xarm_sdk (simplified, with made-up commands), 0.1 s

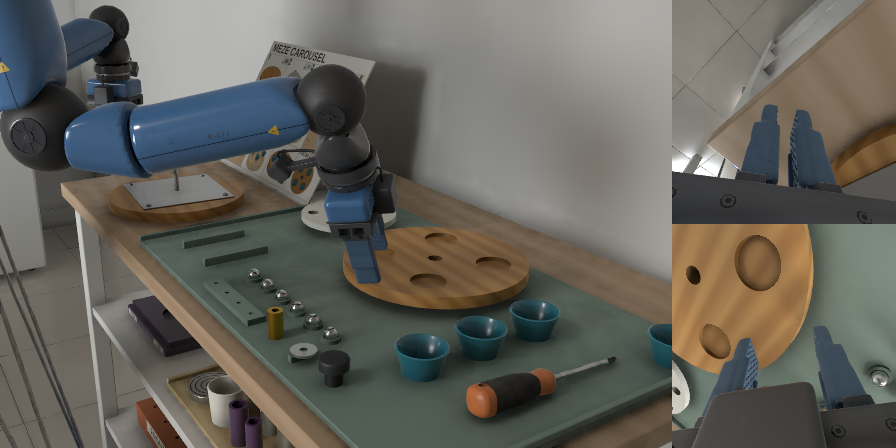R 459 -418 74, 35 15 -92, -64 -68 -35, 50. L 380 356 72, 0 0 -100, 62 -79 0, 14. Base. Camera -38 -1135 429, 50 80 -34, 85 -53 0
right.set_servo_cartesian([459.4, -417.8, 74.1, -159.0, -8.3, -46.3])
right.set_gripper_position(450)
left.set_servo_cartesian([380.3, 356.4, 71.5, 179.9, 0.2, 38.1])
left.set_gripper_position(125)
base.move(0.0, 0.0, 0.0)

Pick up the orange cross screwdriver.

right.set_servo_cartesian([456.7, -479.4, 76.4, -160.6, -15.2, -38.2])
left.set_servo_cartesian([380.3, 356.1, 71.6, 180.0, 0.2, 38.1])
base.move(0.2, 0.0, 0.0)
